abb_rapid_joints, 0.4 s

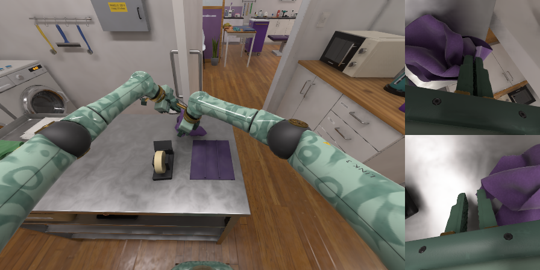R joints 85 -2 -83 51 102 -69 -9, 615 102 40, 19 45 -87, 97 -23 9, 15. L joints 83 18 -64 47 103 -72 -65, 725 121 94, 38 -48 -79, 86 -13 49, 2. Torso joints 298. Base. Head 0 45. Camera 163 0 476, 71 0 -71, 0 -100 0
T_ROB_R: MoveAbsJ [84.9,-1.9,-83.1,50.7,102.3,-69.0,-9.4], vmax, fine, tool0;
T_ROB_R: g_MoveTo 15.3;
T_ROB_L: MoveAbsJ [83.1,18.3,-63.5,47.1,103.3,-72.4,-64.8], vmax, fine, tool0;
T_ROB_L: g_MoveTo 2.2;
Set_torso [298.4];
Set_base [0.0,0.0,0.0];
Set_head [0.0,45.0];

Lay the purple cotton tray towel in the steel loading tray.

T_ROB_R: MoveAbsJ [83.3,-3.4,-83.0,47.8,101.3,-67.4,-11.8], vmax, fine, tool0;
T_ROB_R: g_MoveTo 15.5;
T_ROB_L: g_MoveTo 4.6;
Set_base [0.0,-0.1,0.0];
Set_head [-0.1,45.0];
